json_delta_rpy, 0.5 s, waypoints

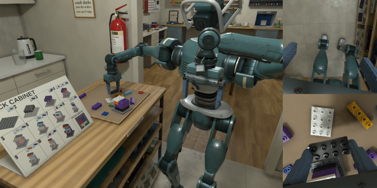R 225 -514 93, 0 -1 -100, -100 6 -1, 63. L 393 140 302, 0 0 -100, 0 -100 0, 110. Base. Camera 989 372 613, -69 -58 -43, -64 77 -1

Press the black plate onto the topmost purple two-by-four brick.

{"right": {"position": {"x": 32.5, "y": 108.0, "z": 24.8}, "rotation": {"roll": 0.1, "pitch": 0.4, "yaw": 4.5}, "grip": 0.48}, "left": {"position": {"x": 0.3, "y": 0.2, "z": -0.2}}, "base": {"forward": -0.2, "left": 0.4, "turn_left": 0.0}}
